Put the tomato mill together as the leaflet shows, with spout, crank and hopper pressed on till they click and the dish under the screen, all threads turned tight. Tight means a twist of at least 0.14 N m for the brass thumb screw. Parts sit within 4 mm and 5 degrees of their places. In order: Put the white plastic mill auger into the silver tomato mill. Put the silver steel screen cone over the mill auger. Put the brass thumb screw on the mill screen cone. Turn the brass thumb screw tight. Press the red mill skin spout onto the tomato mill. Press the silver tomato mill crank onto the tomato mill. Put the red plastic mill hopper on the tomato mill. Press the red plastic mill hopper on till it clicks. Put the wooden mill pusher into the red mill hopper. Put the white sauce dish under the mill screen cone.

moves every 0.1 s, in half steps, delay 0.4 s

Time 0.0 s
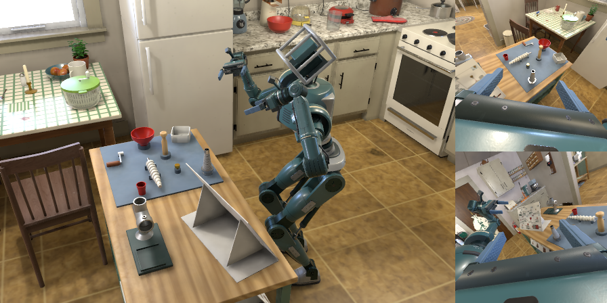C533 R504718760479508403407529523110e544782828 L523710659418550529541514590110e581735590

hold
R500494500 L500494500e500494500
R500480500e500480500 L500480500e500480500
R500466500e500466500 L500466500e500466500
R500462500e502462500 L500462500e502460500
R500470500e502470500 L500468502e502468500
R500484500e502484500 Le502482500
L500496500
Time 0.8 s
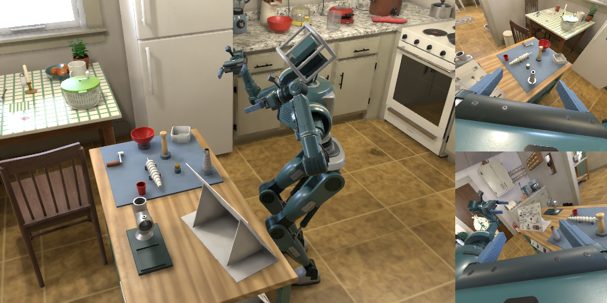C533 R503715760479508403407529523110e544780828 L523707659418550529541514590110e581733591

hold
hold
hold
B503500503
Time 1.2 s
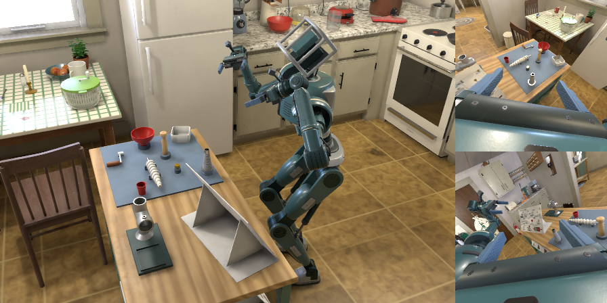C533 R504710760479508403407529523110e544773828 L523702659418550529541514590110e581726590

B513501514
B528503529
B542505542
B549506549
B547506547
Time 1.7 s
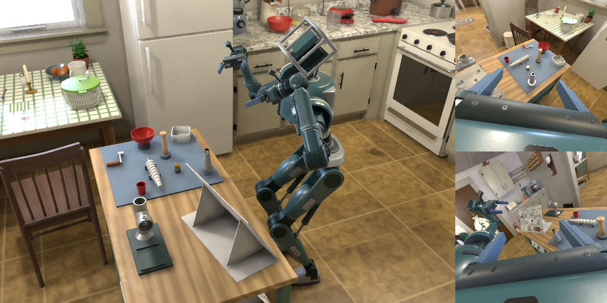C533 R503709759479508403407528523110e543773828 L523702659418550529541514590110e581726590

B536505537
B521503523
hold
hold
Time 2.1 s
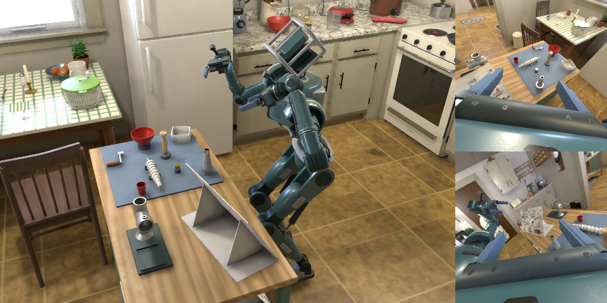C533 R483710745490508401405529512110e516773818 L515702648416550519530514594110e580726586

hold
hold
hold
hold
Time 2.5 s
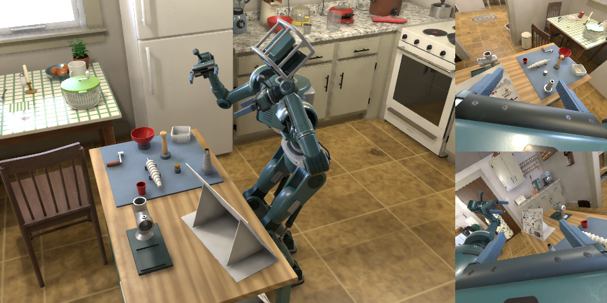C533 R471710734498508400404529504110e498773809 L510702639414550513523514596110e580726583

L459528511493512497460
L416558520486522493460
L399570524484526491460
L403570525484526493464
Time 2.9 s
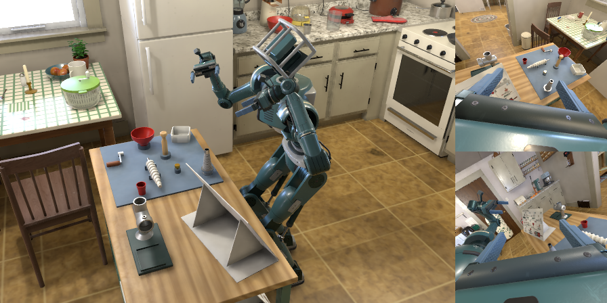C533 R472710735498508400404529505110e499773810 L511702640414550513523514596110e581726584

L409572524484524493500
L409574522486524493500
L409578522486524493500
L411578522485524495500
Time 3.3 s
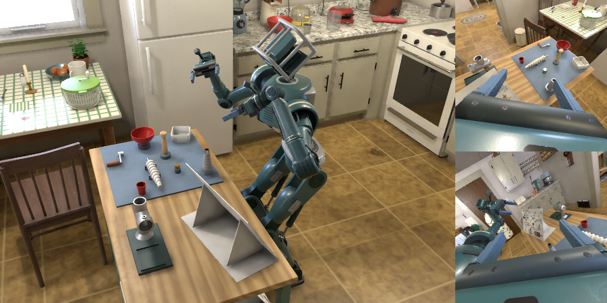C533 R472710735498508400404529505110e499773810 L494714644420556521539521590086e564734584

L414580519485524495500
L414582519486522493500
L414584519486522493500
L414586519487522495500
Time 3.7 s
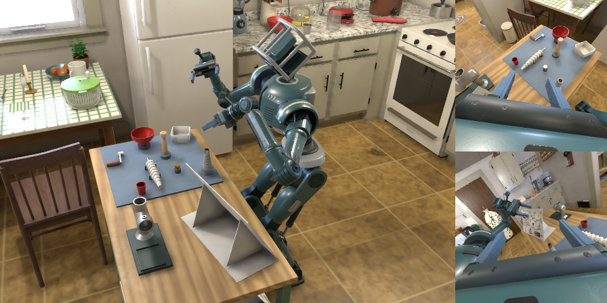C533 R472710735498508400404529505110e499773810 L476729648427562528554527580063e553741588

L418588518487522495500
L420588518487520495500
L419590516487520495500
L421592515487520495500
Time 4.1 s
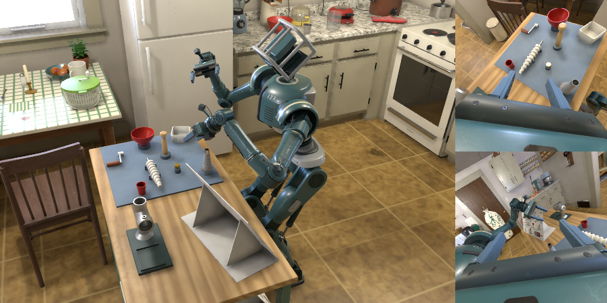C533 R472710735498508400404529505110e499773810 L457747653436569533568532566063e541749595

L423592515487520495500
L425590514487518495500
L443568510489514496500
L462544506494510499500
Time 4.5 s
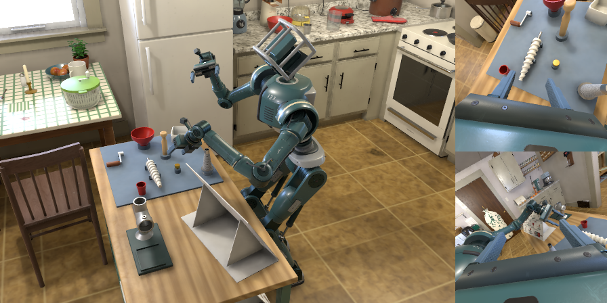C533 R472710735498508400404529505110e499773810 L440767657445576536580534550063e530755604

L482520502
L494506499
hold
L500500500
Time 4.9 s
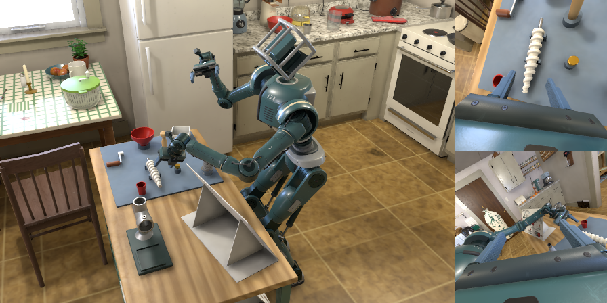C533 R472710735498508400404529505110e499773810 L424786660454581536588534535063e518757617

hold
hold
hold
L496516501
L491534504
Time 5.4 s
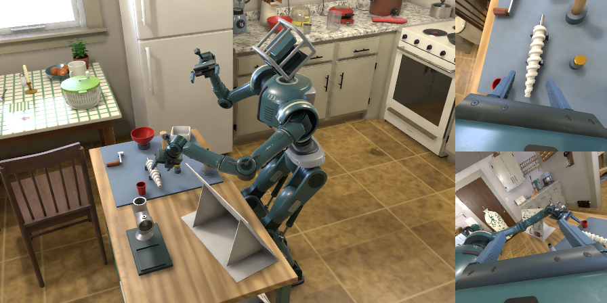C533 R472710735498508400404529505110e499773810 L423788660454581536588534534063e518757617

L483552508
L478560511500498500500
L477558515
L477546517
L481536516
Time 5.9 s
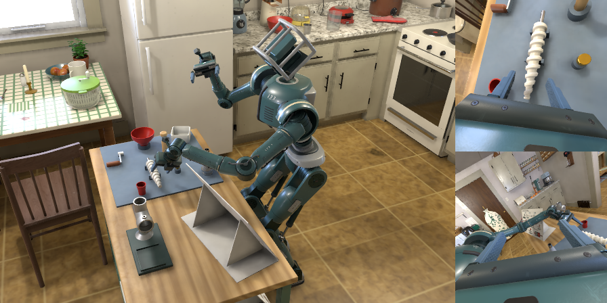C533 R472710735498508400404529505110e499773810 L421793661454581536588534534063e517758619

L486524511
L493512506
L495512503500500500460
L495510503500498500460
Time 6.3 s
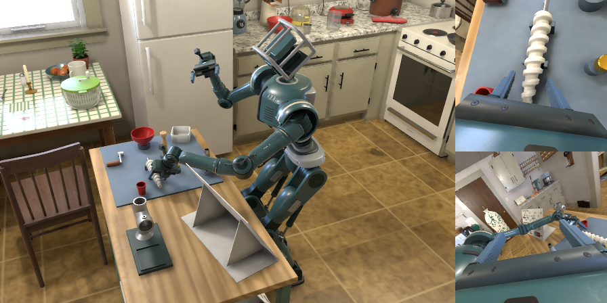C533 R472710735498508400404529505110e499773810 L416806664454581536588534534063e514762627

L492510502498498502460
L494506501499498504460
L498504500500500502460
hold
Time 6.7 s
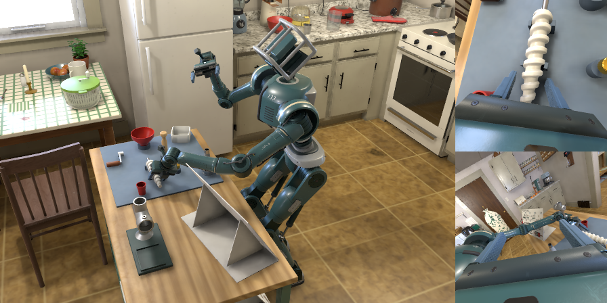C533 R473709735498508400404528505110e499773810 L416806665456582536588533534055e513761628

hold
hold
L500476500
L500446500
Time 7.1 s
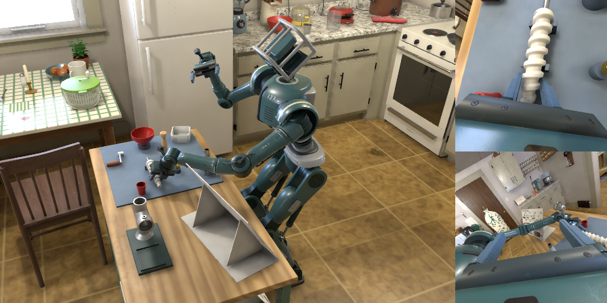C533 R472710735498508400404529505110e499773810 L415807665455582536588534534036e513761628

L500416500500500502500
L502408500
L500400500
L500396500
L500396500
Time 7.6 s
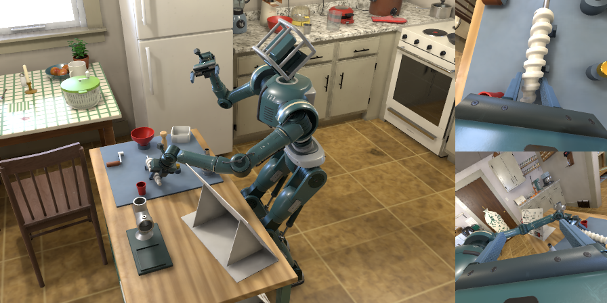C533 R472710735498508400404529505110e499773810 L415802665455582535588534534036e512759627

L500396500
L500396500e485454507
L500396500
L500396502
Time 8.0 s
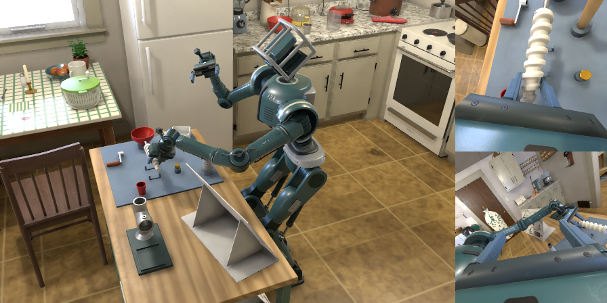C533 R472710735498508400404529504110e499773810 L415781665454582535588534534036e510750624

L500396502
L500396500
L502396500
L500396500500498500500
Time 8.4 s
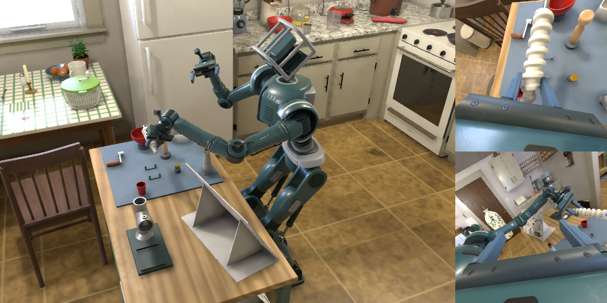C533 R472710735498508400404529505110e499773810 L415758665454581536588534534036e507739625

L500400500
L500420502
L500450500500500502500
L500476498
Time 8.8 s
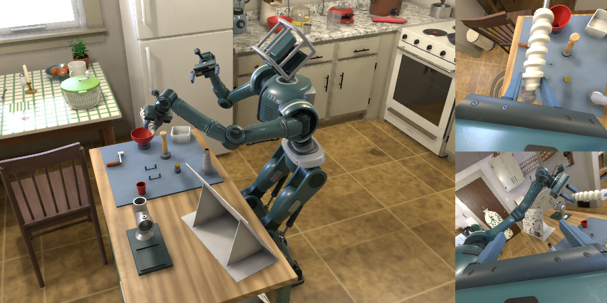C533 R472710735498508400404529505110e499773810 L415735665455581536588534534036e504725629

hold
hold
hold
B499500499
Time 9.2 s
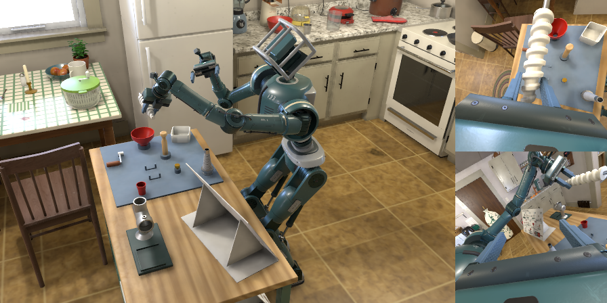C533 R472710735498508400404529505110e499773810 L415718665454582536588534534036e504712636

B498502498
B496504496
B494506495
B492508493
B490511490
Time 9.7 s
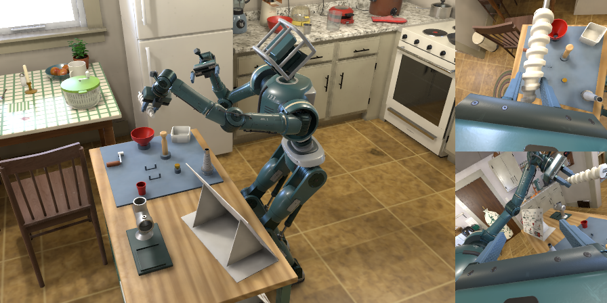C533 R472710735498508400404529505110e499773810 L415717665454581536587534534036e504711636

B488513488
B487514487
B485516485
B483518483
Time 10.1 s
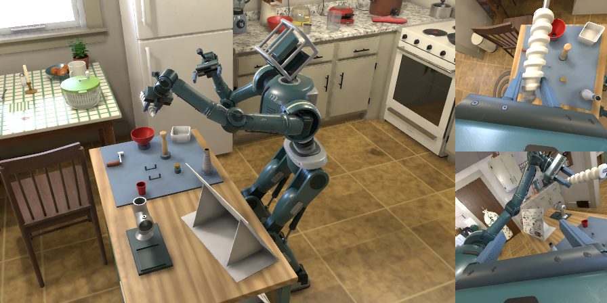C533 R475710735496508400404529506110e504773809 L417717666455581536588534533036e505711635

B481521481
B480523480
B478524478
B477525476
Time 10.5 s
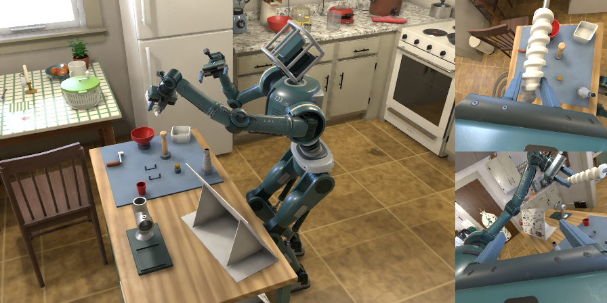C533 R483710734492508401405529510110e514773807 L422717668456582538589534530036e509711633

B475527475
B474529474
B473530472
B471532470
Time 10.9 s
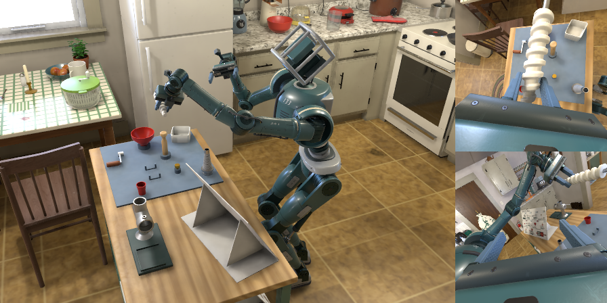C533 R495710732486508401405529516110e530773803 L430717669459581541591534524036e514711630

B470533470
B469534469
B468536468
B467537467
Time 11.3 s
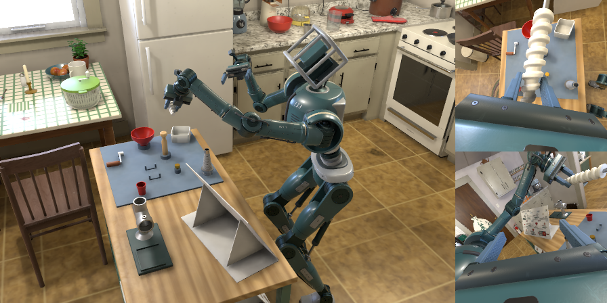C533 R510710728478508403407529523110e551773796 L440717671462581544593534516036e521711625

B467537466
B466538465
B465539464
B464540463
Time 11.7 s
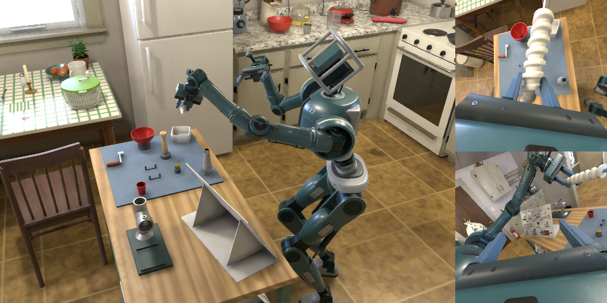C533 R527710722469508405410529532110e575773786 L452717672467582547594534507036e529711619

B464541463
B464541463
B464541463
B463542462
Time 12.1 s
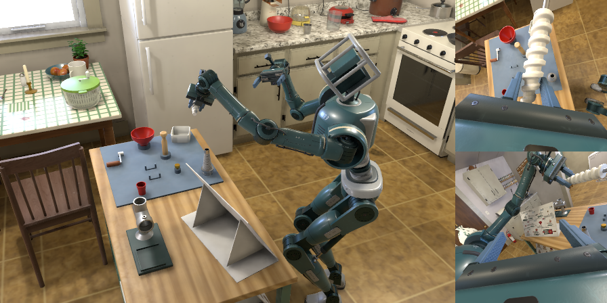C533 R546710714459508409414529542110e600773772 L466717672472582551594534497036e536711611

B463541463
B463541462
B464541463
B464541463
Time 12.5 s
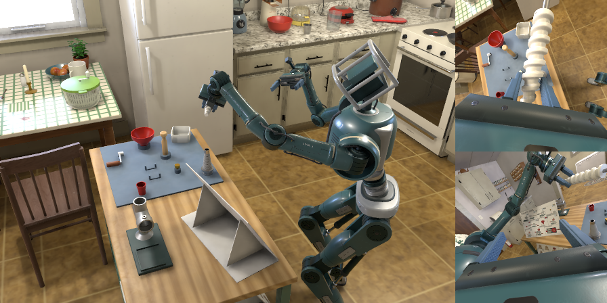C533 R564710702448508415419529551110e625773754 L480717670478582553593534487036e543711601

B463541463
B464540463
B465539464
B466539465
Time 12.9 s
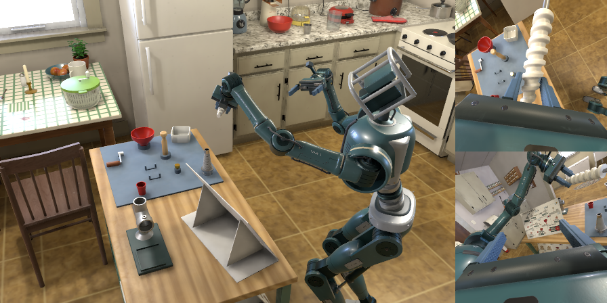C533 R582710689439508421426529560110e648773733 L495717667484581556591534476036e549711591

B466538466
B467537467
B468536467
B469535468
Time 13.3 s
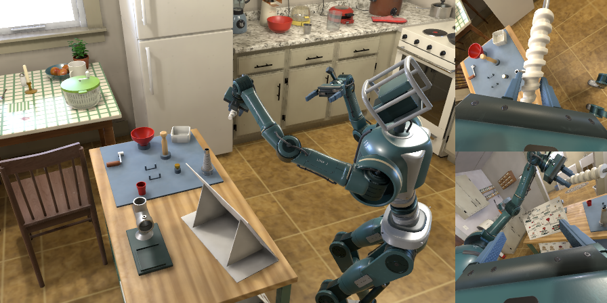C533 R597710674430508429433529568110e668773711 L508717662490581557588534466036e553711580

B470533469
B471531471
B472531472
B473530473
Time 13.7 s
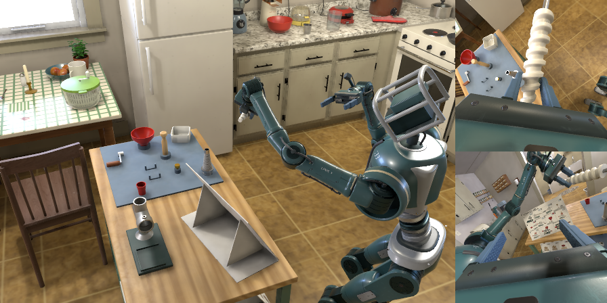C533 R610710659423508436440529575110e684773688 L520717656496581558584534457036e556711570

B475528475
B477525476
B478524478
B479522480
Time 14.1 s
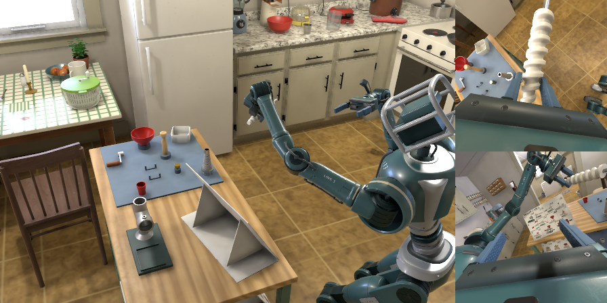C533 R620710644418508443447529580110e696773666 L530717650502582558579534450036e558711561

B481521481
B483519482
B485517484
B486515486
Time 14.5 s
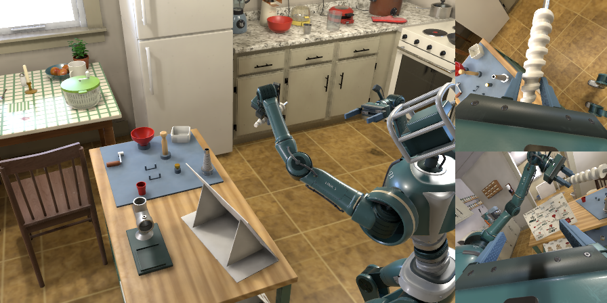C533 R626710632414508450453529584110e704773649 L537717644506581558575534444036e559711553

B488512488
B490510490
B492508492
B494507494
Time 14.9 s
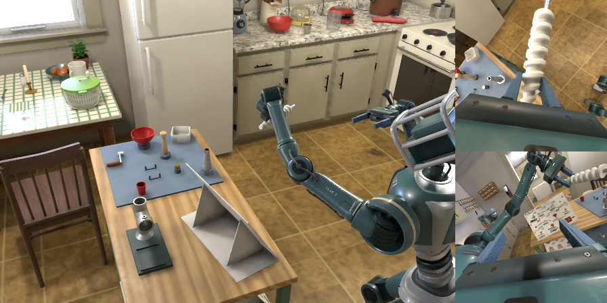C533 R631710622411508455459529586110e710773632 L543717639509581557572534439036e559711547

B496505496
B498502498
B499501499
B498504497
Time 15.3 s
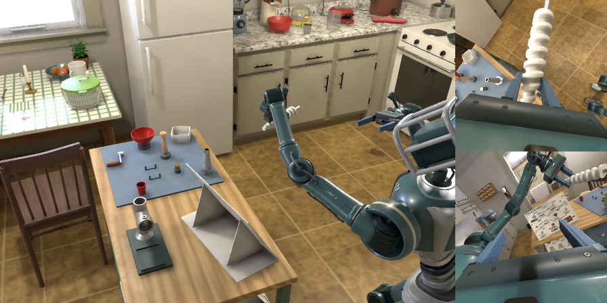C533 R633710617410508457461529587110e712773627 L545717637511581557570534438036e560711545

B497510493
B496515490
B494519487
B493523483
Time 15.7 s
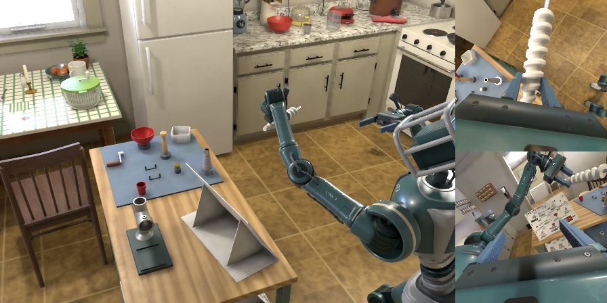C533 R634710616410508458462529588110e713773625 L546717636511581557570534437036e559711544

B492527480
B492530478
B491532477
B490534475
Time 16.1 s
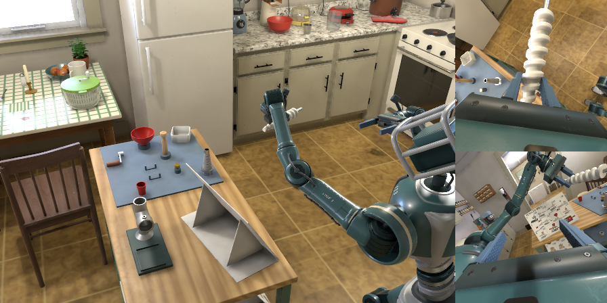C533 R633710612408508461464529589110e712773618 L546717634513582556568534435036e557711542

B490536474
B490537473
B490537473
B490536474
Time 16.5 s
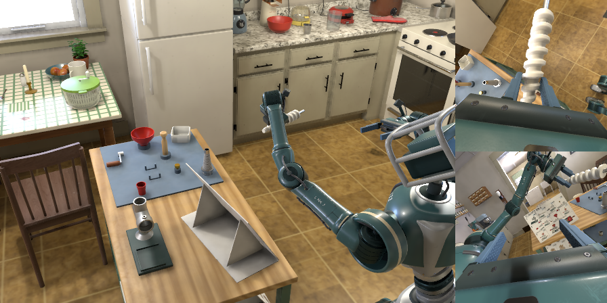C533 R632710603406508467470529591110e711773604 L546717631517582555563534431036e551711538

B490535475
B491533476
B492530478
B492527480
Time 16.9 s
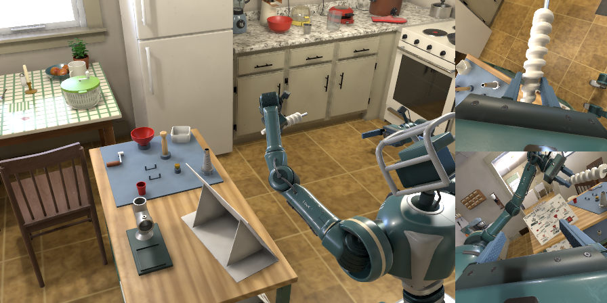C533 R628710590403508475479529593110e707773583 L546717627522581554557534425036e541711533

B493523483
B495519486
B496515489
B497510492
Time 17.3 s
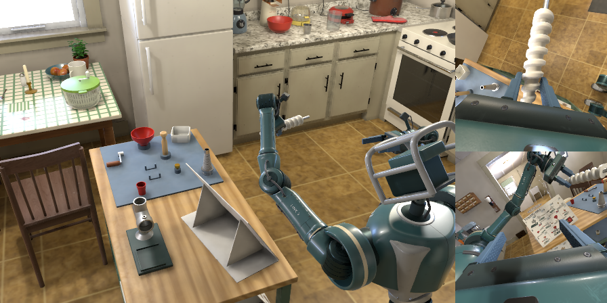C533 R625710582402508482485529595110e704773571 L545717624525581552552534422036e535711531

B498505496
hold
hold
hold
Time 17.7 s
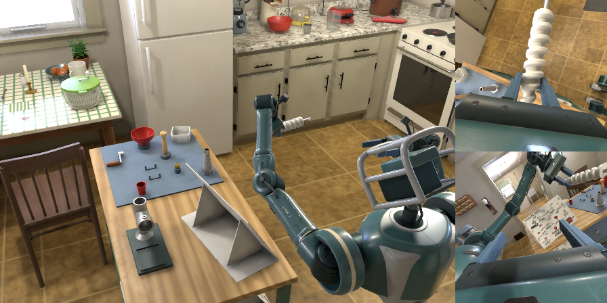C533 R623710576401508486489529595110e701773562 L545717622528581551548534419036e531711529

hold
L490476490502496502500
L475452479504492501500
L459426464509486502500
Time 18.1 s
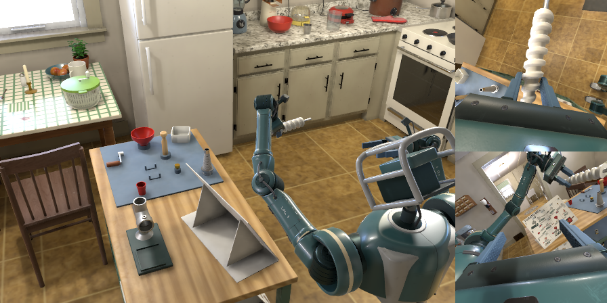C533 R623710576401508487490529595110e701773561 L545717621528581551548534419036e530711529

L447410454511482504500
L439404448511480504500
L437408444511480504500
L429420438511480504500
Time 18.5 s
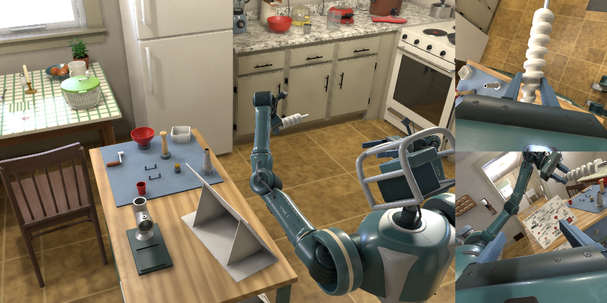C533 R623710576401508487489529595110e701773561 L541711618525581554551536422036e528709527

L421432431511478502500
L417452428508476500500
L414472423508476498500
L413498419507476496500
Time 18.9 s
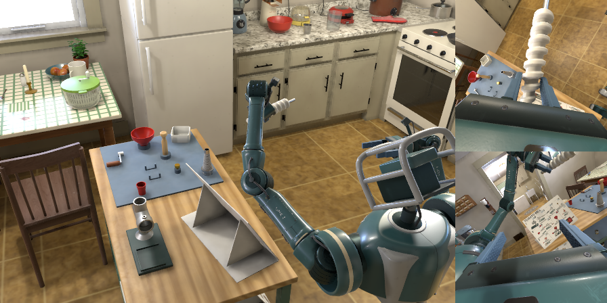C533 R623710576401508487489529595110e701773561 L528690606513576563560545434036e521701520

L413522419505478495500e437546438
L415538422503480495500
L417546422501480496500
L420550423503478493500
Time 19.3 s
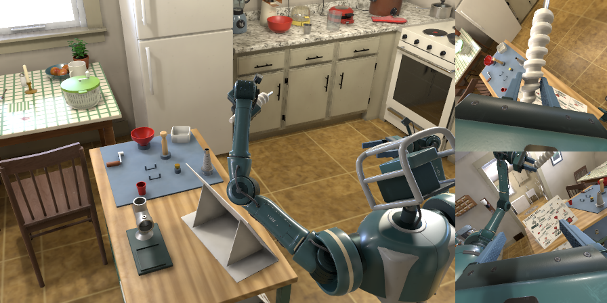C533 R623710576401508487489529595110e701773561 L509681590501572570571549449036e510700508

L420554423503478493500
L422558425501480494500
L422560425501480494500
L425564426501480494500
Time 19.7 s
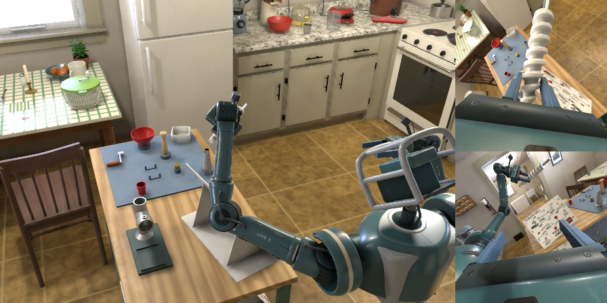C533 R623710576401508487489529595110e701773561 L490690572491570571580547463036e497711493

L427568428500480492500
L432574431500478492500
L436580432500478492500
L441588435498478492500
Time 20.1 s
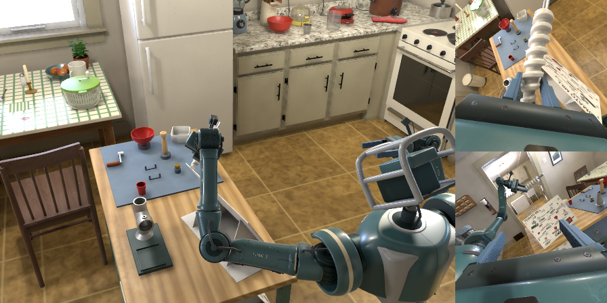C533 R623710576401508487489529595110e701773561 L473703555483570569587544477036e489722473

L446592438496476491500
L455598442495476489500
L459604443495476489500
L464608448496476491500
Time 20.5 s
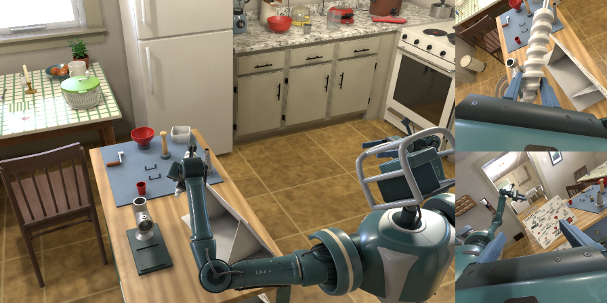C533 R623710576401508487489529595110e701773561 L458720540476571566592539492036e489727451

L469612453494476489500
L476614456494476489500e511494477
L477614458494474489500e507498486
L479612460494474489500
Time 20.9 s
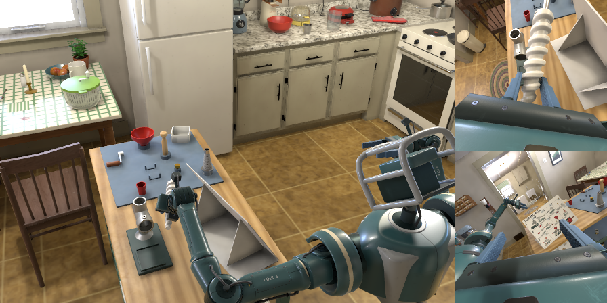C533 R623710575401508487489529595110e701773561 L448742527469576558594532508036e494724432

L481612461492476490500
L485584468494482493500
L490554484497490495500
L488524511
